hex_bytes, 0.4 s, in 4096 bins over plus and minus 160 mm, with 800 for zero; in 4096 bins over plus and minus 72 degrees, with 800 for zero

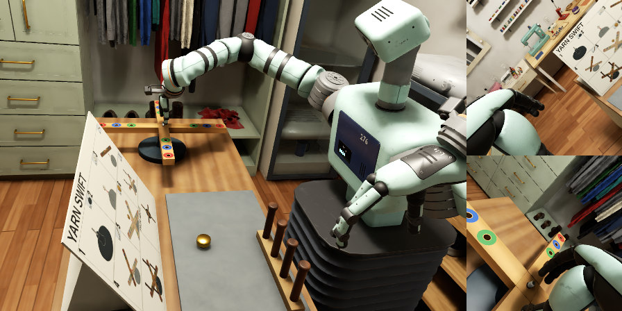R -157 487 1040, 0 100 -1, -31 0 95, 41, tips 13 13 105, 17 67 105, 3 65 105. L 199 254 309, 0 100 0, 97 0 24, 81, tips 13 10 103, 18 -89 104, 3 -90 105. Base. Camera 626, 6 50 87, 99 -13 0

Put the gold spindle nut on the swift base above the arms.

7F83FF7E27FD7FA6567EE8008008008008008008008008007FB800802800800800000800800800800800800800800800800800800
